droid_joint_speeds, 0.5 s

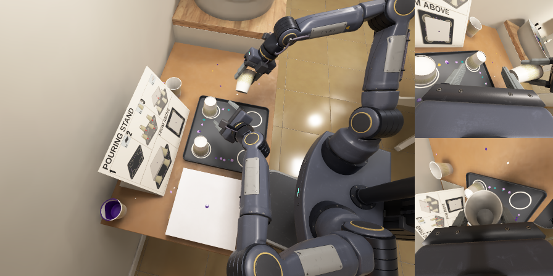R joints 58 37 71 99 127 -53 93, 529 -263 207, 38 24 -89, -83 -33 -44, 63. L joints 19 63 61 108 47 -34 111, 550 -84 189, 62 -61 -49, -32 -77 56, 84. Torso joints 514. Base. Camera 471 313 838, 14 -39 -91, -93 -37 2

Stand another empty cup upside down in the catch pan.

[-0.18, 0.06, 0.09, 0.08, 0.38, 0.18, 0.50, 0.45, 0.56, -0.04, 0.49, 0.38, 0.03, 0.02, 0.52, 0.23, 0.000, 0.000, 0.000, 0.000]
